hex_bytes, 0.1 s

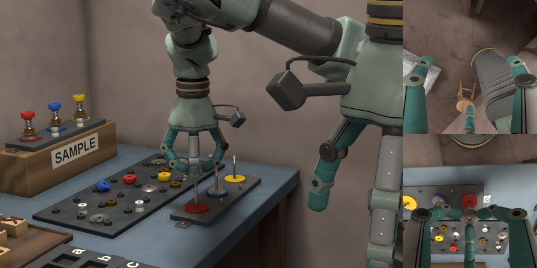R -21 385 1069, -1 100 0, -86 0 -51, 29, tips 0 -24 132, 19 11 132, -19 11 133. L 148 210 447, 0 100 0, -59 0 81, 142, tips 0 82 147, 71 -41 147, -71 -41 147. Base. Camera 468, -1 28 96, 100 2 0

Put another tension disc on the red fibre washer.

7FC804812800800800E6A800800800800800800800800800800800800800800800000800800800800800800800800800800800800
